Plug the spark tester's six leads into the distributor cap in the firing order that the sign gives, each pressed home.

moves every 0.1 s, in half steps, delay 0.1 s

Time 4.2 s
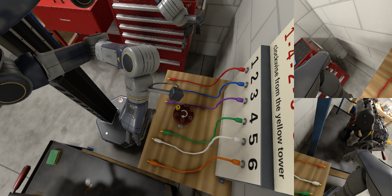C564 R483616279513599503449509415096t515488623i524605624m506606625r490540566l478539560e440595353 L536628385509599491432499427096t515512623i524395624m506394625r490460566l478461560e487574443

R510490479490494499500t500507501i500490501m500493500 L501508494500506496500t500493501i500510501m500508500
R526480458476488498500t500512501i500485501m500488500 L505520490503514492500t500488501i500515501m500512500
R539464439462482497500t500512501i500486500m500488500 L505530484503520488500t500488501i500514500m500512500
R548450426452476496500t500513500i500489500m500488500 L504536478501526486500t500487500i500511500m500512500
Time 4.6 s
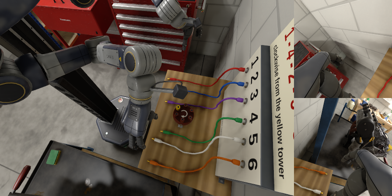C564 R488612271515598488456495410080t515498624i524591625m506596625r490540566l478539560e441599349 L538632383513599491425504434080t515502624i524409625m506405625r490460566l478461560e486576444

R553438424446476495500t500513500i500488500m500488500e509532467 L500538476499530486500t500488500i500512500m500512500
R552432428444478497500t500513500i500487500m500488500e507532466 L498536478499530484500t500487500i500513500m500512500
R548426436444480497500t500513500i500488500m500488500e507534462 L498534478499530484500t500487500i500512500m500512500
R543420441442482497500t500511500i500488500m500488500e506538458 L496534476497530486500t500489500i500512500m500512500
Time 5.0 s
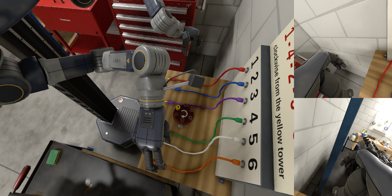C564 R499599256520588457470464412054t515512624i524578625m506583625r490540566l478539560e443604344 L539639379521597488414512450055t515489624i524422625m506417625r490460566l478461560e484579446

R541414447440484497500t500510500i500495500m500488500e502540454 L498532476495530486500t500490500i500505500m500512500
R536412455438486495500t500509500i500495500m500495500e502540450 L496530476493528483500t500491500i500505500m500505500
R531408465438486493500t500502500i500497500m500495500e498540448 L496526478491528483500t500498500i500503500m500505500e481516516
R524406472439488491500t500503500m500497500e499538444 L496524480491530485500t500497500
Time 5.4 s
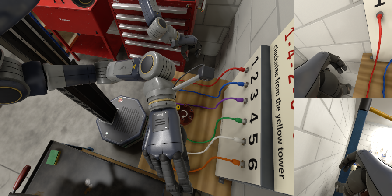C564 R510576243530556423478425437031t515524624i524569625m506571625r490540566l478539560e444614331 L539647373529593477407522472032t515476624i524431625m506429625r490460566l478461560e480584450

R520406482437488491500t500503499i500498499m500497499e495538439 L496524482493530485500t500497499m500503499
R519408490437484491500t501514497i499493499m500493498r500500498l501500498 L492524481493530487500t501487497i499506498m500507498r500500498l501500498
R516412501437480491500t500503500i500498500m500498500r500499500l501500500 L490522481493530487500t500497499i500502499m500502499r500499500l501500500
R513418509439478491500t501510498i499495499m500495499r500500498l500500498 L489522483495532488500t501490498i499506499m500505499r500500498l501500498
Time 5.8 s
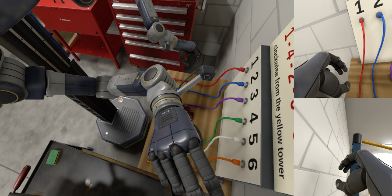C564 R515557240540519410478407470019t515531623i523565625m506566624r490540565l479539559e443620321 L538652369531589467405529490020t516470623i523435625m506434624r490460565l479461559e476587453

R512428519440474495500t499494502i501504501m500503501r500500501l500500501 L487522485497532490500t499506502i500497501m501497501r500500501l500500501
R510438525440468499500 L485524487499532492500
R507456531443462507500 L483526487501532494500m500496501e481516508
R505476533450460516500 L485524489501532494500e483514507
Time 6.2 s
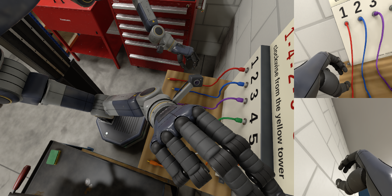C564 R519541246559479422478403509024t515528624i524567626m506567625r490540566l479539559e439627303 L536657365528586458408536513025t515473624i523434625m507433625r490460566l479461560e469592456

R502498528462460525500 L487522491503530494500e486514505
R496516522471464532500 L487520493504528496500e488516501
R492532521479468538500 L489520493506528497500
R490552523484470549500 L489520493508530495500
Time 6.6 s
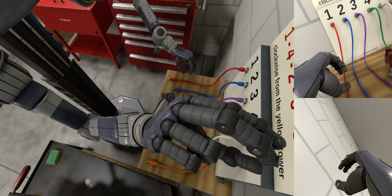C564 R521542253582477448493405531026t515526625i524568626m506568625r490540566l479539560e428632284 L533663363521587455414538534027t515474625i523433625m506432625r490460566l479461560e466595458

R492574527487474557500e430500428 L491520493508532495500
R493590532487476559500e444500453 L491520493510532497500
R495596538485478557500e457498468 L493518493510532497500
R497602536485480553500e464498477 L495516492510532497500
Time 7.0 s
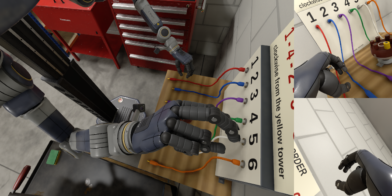C564 R520561260593510465525413542026t515526625i524568626m506568625r490540566l479539560e413633269 L531668362513590457426537557027t515474625i523433625m506432625r490460566l479461560e465598457

R497608534486480551500e471498484 L495516490510530495500
R493612534486478549500e477498486 L493514487510532495500
R489614531486478549500e481498488 L491512485508532497500
R487616529488478547500e485496489 L491512485508532497500
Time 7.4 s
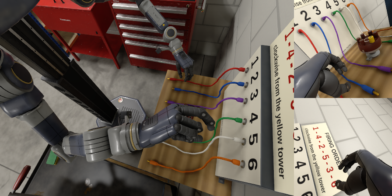C564 R520586268588541476547433557026t515526625i524568626m506568625r490540566l479539560e406633266 L529671360506592462444534575027t515474625i523433625m506432625r490460566l479461560e468600453

R484616527488476545500 L491512485510532495500
R480616524490476543500 L491514483510532495500
R478616522492476544500 L491514483510530497500
R476618520492474544500 L489514485512530499500
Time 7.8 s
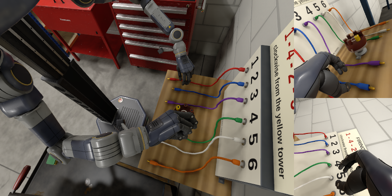C564 R516614274573567486555456571026t515526625i524568626m506568625r490540566l479539560e403633265 L528675356500595469465529589027t515474625i523433625m506432625r490460566l479461560e473600448

R472618518494474544500 L487514487512532497500
R469618513498476544500 L487516489512532497500
R467616511498476544500 L487516491514530499500
R465616509500476544500 L489516493514530499500
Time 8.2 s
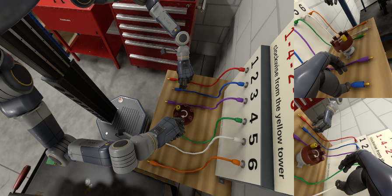C564 R508644278545589496550479584026t515526625i524568626m506568625r490540566l479539560e403631262 L525679354494598480491519598027t515474625i523433625m506432625r490460566l479461560e482598439

R461616505502478544500 L489516493514530499500
R458616502502480544500 L490514495516530499500
R454610500502482544500 L492512499518528500500
R452602498502484544500 L494510499516526499500
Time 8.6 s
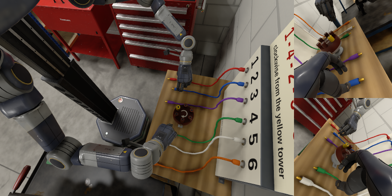C564 R498670279513599502541493591026t515526625i524568626m506568625r490540566l479539560e408629260 L523682353492599494513507599027t515474625i523433625m506432625r490460566l479461560e489595430

R456582496501488536500 L494508499512522499500
R466554497500492524500 L496504502510516499500
R480528498501496514500
R490508501499498506500 L498500500502502500500
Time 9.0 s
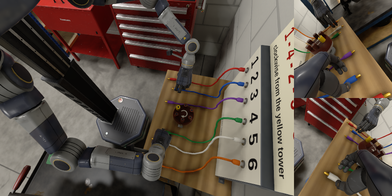C564 R490683278493600503535499594026t515526625i524568626m506568625r490540566l479539560e412627259 L523684353492600502525500597027t515474625i523433625m506432625r490460566l479461560e491593425

hold
L496498500
hold
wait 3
L496498502
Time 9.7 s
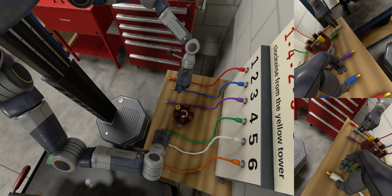C564 R490684278492600503535500594026t515526625i524568626m506568625r490540566l479539560e412627259 L523684353491600502525500597027t515474625i523433625m506432625r490460566l479461560e492593424

hold
hold
hold
L504506500
L508516501
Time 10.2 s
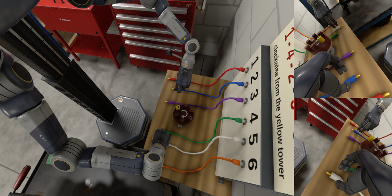C564 R490684278492600503535500594026t515526625i524568626m506568625r490540566l479539560e412627259 L522684354491600502525500597027t515474625i523433625m506432625r490460566l479461560e492593425

L506528501
L502536502
L498530502
L498518500
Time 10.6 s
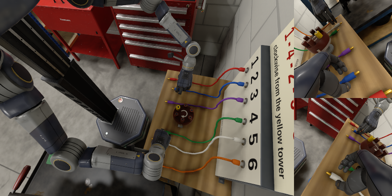C564 R490684278492600503535500594026t515526625i524568626m506568625r490540566l479539560e412627259 L524690354491600502525500597027t515474625i523433625m506432625r490460566l479461560e491597421

L498508500
hold
hold
Lt500493500i500504501m500504501
hold
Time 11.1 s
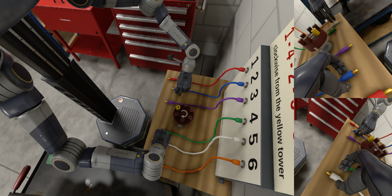C564 R490684278492600503535500594026t515526625i524568626m506568625r490540566l479539560e412627259 L524692354492600502525500597027t515474625i523433625m506432625r490460566l479461560e491599419

Li500505500
Lt500494500i500507499m500505500
Lt500495500i500507500m500505500
L500502502500500500500t500500499i500501500m500505500
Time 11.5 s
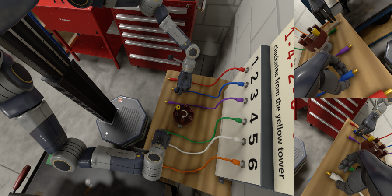C564 R489684278492600503535500594026t515526625i524568626m506568625r490540566l479539560e412627259 L524692353492600502525500597016t515468625i523438626m506436625r490460566l479461560e491599420

Lm500505500
Lt501491498i499507498m500502499
Lt502478494i499512497m500506497r500500498l500500498
Lt504468487i498517494m499511494r500500497l501500497
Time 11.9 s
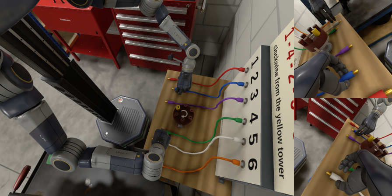C564 R489684278492600503535500594026t515526625i524568626m506568625r490540566l479539560e412627259 L524692353491600502525501597014t515469624i524439626m506440625r490460566l479461560e491599419

Lt504466485i497518493m499513494
Lm499514493r500500497l501499497
Lr500500497
Ll500500498
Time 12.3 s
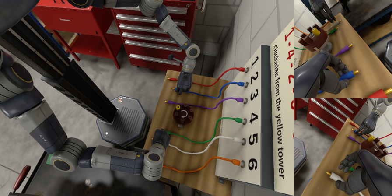C564 R490684278492600503535500594026t515526625i524568626m506568625r490540566l479539560e412627259 L524692353491600502525500597010t514465625i525441626m506440625r490460562l479460556e491599419

Li495518492r500500497l500500498
L496494502497502492500
L494480503488504481500t505468485r500499497l500499498
L494456501479506468500
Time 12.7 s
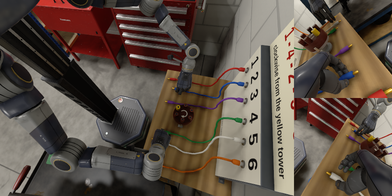C564 R490684278492600503535500594026t515526625i524568626m506568625r490540566l479539560e412627259 L524691353496600500526501597010t513466625i523441626m506440625r490460559l479460554e489599424

L492430495474508456500t507468486r500499498l500499498
L491414483470510449500
L491410469470510449500
L492416455470510449500m500513494r499499499l500499499
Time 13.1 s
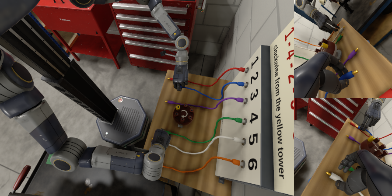C564 R490684279492600503535500594026t515526625i524568626m506568625r490540566l479539560e412627259 L524679351524596482533509594010t514466625i523441626m506440625r490459557l478459552e483596439

L495426441468512449500e456548522
L500436430468512449500e454572500
L502448424468510449500r500498499e452590476
L505460418468510449500e442608451
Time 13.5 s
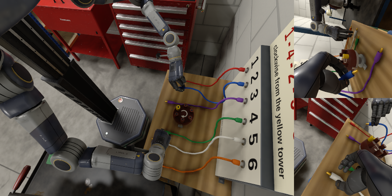C564 R490684278492600503535500594026t515526625i524568626m506568625r490540566l479539560e412627259 L525661338554573459545515588010t515466625i523441626m507440625r490458556l478458551e474604445

L509472412470510449500e434620422
L515486419470510449500e428614398
L518500433470512447500
L514510453472510451500
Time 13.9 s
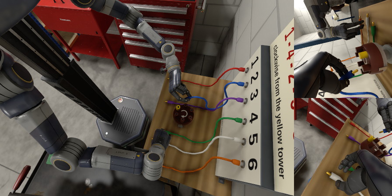C564 R490684278492600503535500594026t515526625i524568626m506568625r490540566l479539560e412627259 L529654319572538442558515580010t515466625i523441626m507441625r490457556l478458551e461627430

L512512475477506460500
L511506491484504473500
L504500498491502485500
L500496502t503468485
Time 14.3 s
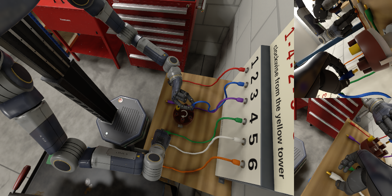C564 R490684278492600503535500594026t515526625i524568626m506568625r490540566l479539560e412627259 L532655311574506434566511575010t516466625i523440626m507441625r490457556l478458551e455636414

hold
hold
hold
hold
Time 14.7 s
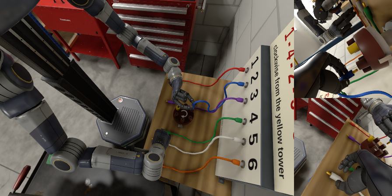C564 R490684278492600503535500594026t515526625i524568626m506568625r490540566l479539560e412627259 L532655311574504433566510574010t516466625i523440626m507441625r490457556l478458551e454636413

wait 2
R502506500 L502504502502500496500
R506514501 L506508504504500494500
R508526501 L504512502504500496500
R504534500 L500512502
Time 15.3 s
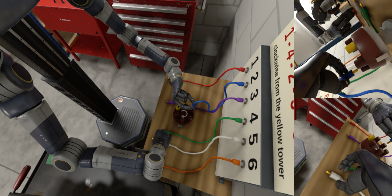C564 R490686278492600503535500594026t515526625i524568626m506568625r490540566l479539560e413627259 L533656312575503433566507575010t515466625i523440626m507441625r490457556l478458551e455635413

R500528500 L496514500504500494500
R498518502 L494518499509500491500t502468485m499512494
L496512500507500493500
L498506502
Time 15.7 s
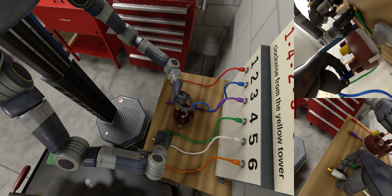C564 R491692278492600503535500594026t515526625i524568626m506568625r490540566l479539560e415627260 L532659311574503433567502575010t515465625i523440626m506441625r490457556l478458551e455635413

hold
hold
Rt500507500i500494500m500496500 L502508502500498502500t505463481i497522490m499516492
R498500502m500489500 L502512504498498504500t509448464i495532483m498525485r500500501
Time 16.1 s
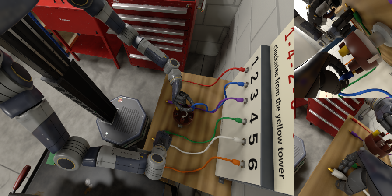C564 R491692278492600503535500594026t515527625i524568626m506568625r490540566l479539560e415627260 L532659311574502433567500574010t514465624i523440626m506440625r490457556l478458551e455635412

Rt500507499i500493499 L502518504495500508500t511444457i495535480m498528482
Rt500506500i500493500m500495500 L502524504493500511500t511444456i495535480
R500500500t501510497i499495498m500497498 L504524504491500513500
Rt504530487i497487495m499488493r500500498l500500498 L503530506491498513500t513445457r500500499
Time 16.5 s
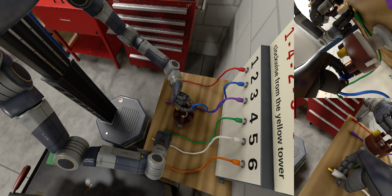C564 R491692278492600503535500594013t515532625i524560626m506560626r490540566l479539560e415627260 L532661311574503433567509574009t512464624i524441626m506440625r490457556l478458551e456635410

Rt507543475i496479490m499480488r500500497l501500497 L505534508491498513500t514445456i493533481m498529481
Rt506538479i496480491m499482490 L505538508493498513500
Rt505538479i496478490m500480489r500500497l501501497 L503538506
Rt505537480i495479491m501481490r500500497 L502528504
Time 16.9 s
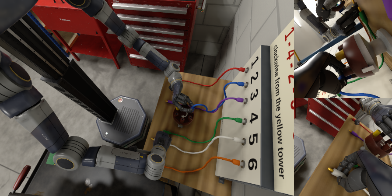C564 R491692278492600503535500594009t515536624i524561625m504560625r490540563l479539557e416627260 L533663311574502432566521572008t509463623i524441626m506438625r490457556l478458551e458635408

Rt505536481l500500498 L500518504514498495500
Rt505535482i491484494m503483492r500500497l500500498 L500506504523498488500
Rt505532485i492486495m506486494l500500498 L498498504525498484500
Rt504530487i493486495m505487494r500501497l500501498 L498492504521498484500
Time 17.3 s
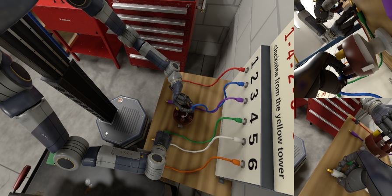C564 R491692278492600503535500594008t514535624i528559625m501559624r490540560l479540555e416627260 L533662311574503433566513574009t511463623i524441626m506439625r490457556l478458551e457635410

Rt503527489m502487494l500501498 L498494504
Rt502524491i497487495m500488495r500501498l500501498 L498496504504500496500
Rt501522492i498488496m499489496r500501498 Lt511445456i492535480m498528482
Rt501520492i498489496m499490496l500501499
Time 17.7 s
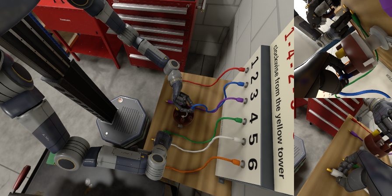C564 R491692278492600503535500594010t516535624i524560626m506560625r490541557l478541552e415627260 L532662311575505434566501575009t514464624i525440626m506440625r490457556l478458551e456635412

R496500502500500498500t501523491i498488496m499489495r500502499 Lt506454471i494527487m498522488
R494488501499498486500t503530486i497484494m500485493 Lt501482494i498510497m500508497
R494472503499494470500t503531486i497483494 L498496504t500501500i500499500m500499500
R497444506498490456500i497483493r499501500 L493494507504502504500t500502500i500498500m499498500
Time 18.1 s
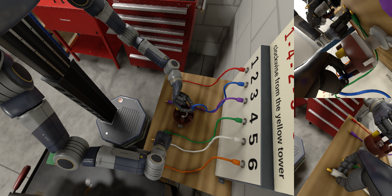C564 R491691278496600503534498594010t516535624i524560626m506559625r490543556l478542551e413628260 L532662311575505434566501575010t514464624i525439626m508439625r490457556l478458551e456635412

R503420510497486446500 L485492513509504515500t500503499i500497499m499497499
R513412517497486442500 L474488524516506529500t500503499i500497499m500497499
R524414526499486442500 L467484535524506544500t500509500i499493499m500492500r500502504l501502502
R537420533497486442500 L462486541530502549500i499495500m500495501r500501504l500501503
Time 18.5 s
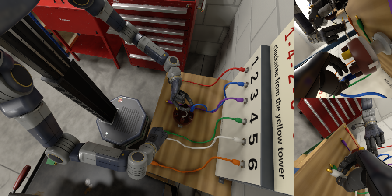C564 R494676280534594502523489597009t516535625i526558625m507559625r490543556l478542551e399634266 L529661314572518432568504573016t514467624i525436626m506436625r490457556l478458551e456634418

R549430536497486442500t503532485i495485494m498485492 L458492541532498551500t501505501i499498500m500498501r500502507l501502506
R559444541499486442500t502520490i497490496m499491496 L458500541532496551500m500501500r500500504l500501503e569416566
R566458546499486440500 L460506541532492549500r500500504
R569472544497486442500t499492504i501501501m501503503r500497510l501497509 L467516535532488547500r500500502l500500502
